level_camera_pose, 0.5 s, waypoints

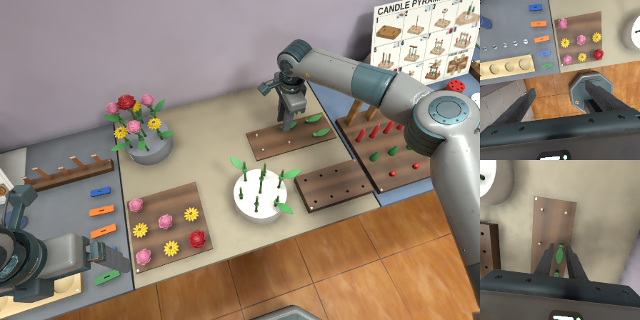R 123 744 546, 0 100 -1, -30 1 96, 30. L -295 548 61, 0 100 0, 96 0 29, 128. Base. Camera 793, -2 88 48, 100 2 0
R531686387500600499470501596030 L426637265500600500596500529128 B500500500

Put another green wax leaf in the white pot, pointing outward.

R530692387500600500470500595030
